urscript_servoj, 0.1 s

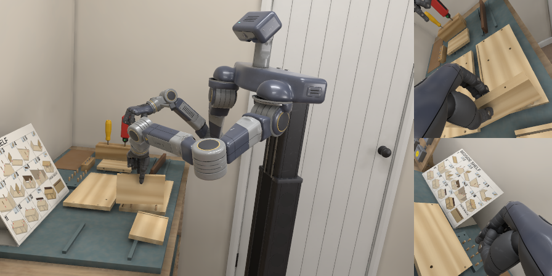R joints 98 38 -67 121 69 -69 -20, 442 -309 256, 40 14 -91, 85 31 42, 0, tips 21 44 80, 18 48 125, 6 44 75, -10 40 66, -22 39 60. L joints 28 74 -89 87 99 -62 -46, 435 -16 158, 0 0 -100, 14 99 0, 10, tips 15 -32 124, 24 -56 125, 6 -57 125, -10 -43 56, -22 -42 51. Torso joints 683. Base. Camera 695 1317 678, -33 -91 -25, -94 32 10
servoj([1.7109, 0.6683, -1.1684, 2.1110, 1.1960, -1.2129, -0.3533]) # right
rq_move(255) # right
set_thumb([0.021, 0.044, 0.080]) # right
set_index([0.018, 0.048, 0.125]) # right
set_middle([0.006, 0.044, 0.075]) # right
set_ring([-0.010, 0.040, 0.066]) # right
set_little([-0.022, 0.039, 0.060]) # right
servoj([0.4849, 1.2844, -1.5479, 1.5158, 1.7307, -1.0907, -0.7953]) # left
rq_move(228) # left
set_thumb([0.015, -0.032, 0.124]) # left
set_index([0.024, -0.056, 0.125]) # left
set_middle([0.006, -0.057, 0.125]) # left
set_ring([-0.010, -0.043, 0.056]) # left
set_little([-0.022, -0.042, 0.051]) # left
set_torso([0.683])
set_base([0.000, 0.000, 0.0000])

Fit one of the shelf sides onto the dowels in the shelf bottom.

set_thumb([0.022, 0.045, 0.081]) # right
set_index([0.017, 0.048, 0.124]) # right
set_middle([0.006, 0.044, 0.074]) # right
set_little([-0.022, 0.038, 0.061]) # right
servoj([0.4459, 1.2763, -1.5219, 1.4670, 1.7844, -1.1724, -0.9414]) # left
rq_move(255) # left
set_thumb([0.017, -0.049, 0.119]) # left
set_index([0.021, -0.045, 0.121]) # left
set_middle([0.005, -0.050, 0.121]) # left
set_little([-0.021, -0.041, 0.051]) # left
set_base([0.000, 0.000, -0.0002])
